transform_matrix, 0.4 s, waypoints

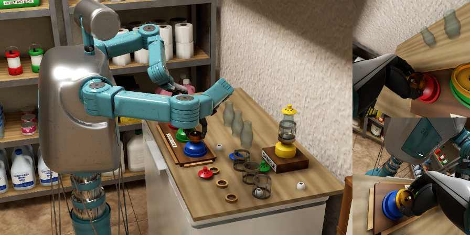R 425 -156 118, 0 1 -100, -73 68 1, 48, tips 15 11 124, 21 75 125, 4 73 124. L 432 84 118, 1 1 -100, -84 -55 -2, 49, tips 15 -11 124, 21 -75 125, 4 -74 124. Base. Camera -38 -1675 957, 22 87 -44, 97 -26 -2
right matrix: -0.685 -0.729 -0.003 0.425 -0.729 0.685 0.012 -0.156 -0.007 0.010 -1.000 0.118; gripper: 0.048; thumb: 0.015 0.011 0.124; index: 0.021 0.075 0.125; middle: 0.004 0.073 0.124
left matrix: 0.548 -0.836 0.015 0.432 -0.836 -0.548 0.008 0.084 0.001 -0.017 -1.000 0.118; gripper: 0.049; thumb: 0.015 -0.011 0.124; index: 0.021 -0.075 0.125; middle: 0.004 -0.074 0.124
base: 0.000 0.000 0.000

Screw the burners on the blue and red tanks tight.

right matrix: -1.000 0.004 -0.001 0.427 0.004 1.000 -0.003 -0.157 0.001 -0.003 -1.000 0.108; gripper: 0.047; thumb: 0.015 0.012 0.124; index: 0.021 0.077 0.125; middle: 0.004 0.070 0.125
left matrix: -0.286 -0.958 -0.004 0.428 -0.958 0.286 -0.002 0.081 0.003 0.003 -1.000 0.108; gripper: 0.048; index: 0.021 -0.076 0.125; middle: 0.004 -0.071 0.125
